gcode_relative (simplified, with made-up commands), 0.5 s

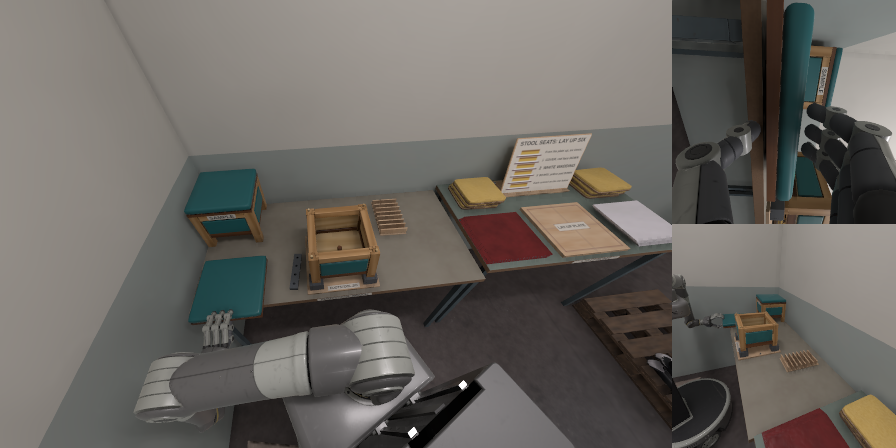R 501 318 37, 91 -42 -1, 1 0 100, 59, tips 0 -44 176, 30 38 178, 0 39 179, -30 37 178. Base. Head -32 49. Camera 7 116 969, 56 -34 -75, -52 -85 0

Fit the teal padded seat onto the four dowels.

G91 G1 X18.8 Y-9.3 Z-0.3 A0.0 B0.0 C0.0 S26.1
M100 (thumb) 0.0 15.8 -2.8
M100 (index) 0.0 -10.1 -1.5
M100 (middle) 0.0 -11.7 -1.6
M100 (ring) 0.0 -10.2 -1.5
